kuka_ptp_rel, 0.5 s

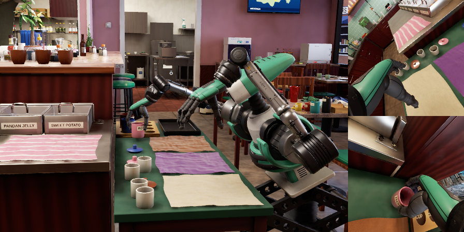R joints 136 54 -86 104 70 -95 73, 640 -235 62, 0 2 -100, 90 -44 -1, 48, tips 15 13 124, 24 76 125, 6 76 126, -10 41 58, -21 40 53. L joints 150 82 -69 111 95 -104 30, 480 357 195, 1 0 -100, -100 0 -1, 96, tips 15 12 123, 21 -106 124, 4 -106 125, -13 -107 122, -28 -104 102. Torso joints 29. Base. Camera 717 1493 432, -13 -97 -18, -99 13 2

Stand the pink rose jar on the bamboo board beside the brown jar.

R: PTP_REL {A1 4.66, A2 8.42, A3 0.24, A4 4.46, A5 4.00, A6 -0.68, A7 -6.12}
R: GRIP(33.1)
R: SET_thumb({thumb_x 0.9, thumb_y 0.1, thumb_z 0.0})
R: SET_ring({ring_x -1.0, ring_y 0.7, ring_z -1.4})
R: SET_little({little_x -0.3, little_y 0.8, little_z -1.4})
L: PTP_REL {A1 0.23, A2 -0.14, A3 0.18, A4 -0.21, A5 0.05, A6 -0.25, A7 -0.04}
SET_torso({t1 -1.2})
